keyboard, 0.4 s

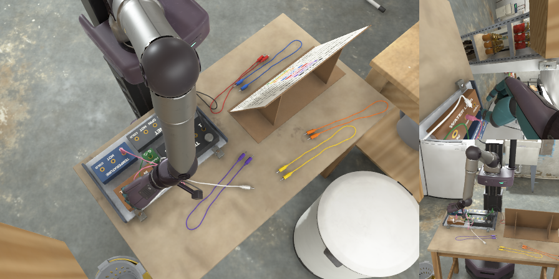R -269 1045 270, -48 80 35, -59 0 -81, 10, tips 15 29 124, 15 65 125, 6 43 74, -10 40 66, -21 39 60. Base. Camera 1149, -5 92 38, 100 5 0

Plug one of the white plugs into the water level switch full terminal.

> f1
